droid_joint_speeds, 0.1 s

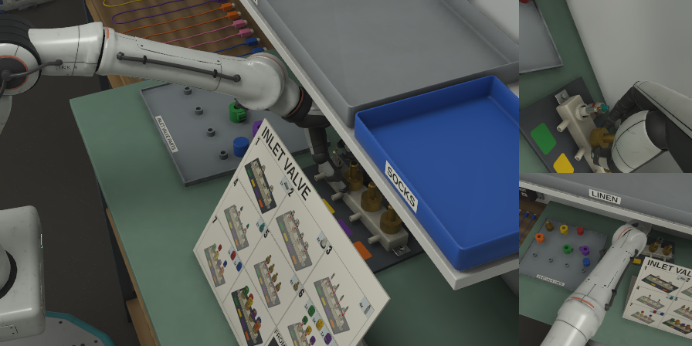R joints 1 24 88 -11 25 -40, 804 -37 61, 23 -40 -89, 89 46 2, 16, tips 21 39 176, 22 92 178, 9 62 98, -14 57 87, -30 57 78. Torso joints 320. Base. Camera 407 -1131 1130, 14 72 -68, 98 -22 -3

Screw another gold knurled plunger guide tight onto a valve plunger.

[-0.04, 0.00, -0.01, -0.31, 0.03, 0.36, 0.99, 0.000, 0.000, 0.000, 0.000, 0.000, 0.000, 0.001, 0.001, -0.017, 0.000, 0.000, -0.014, 0.001, 0.002, -0.012, 0.000, 0.000, 0.000, 0.00]
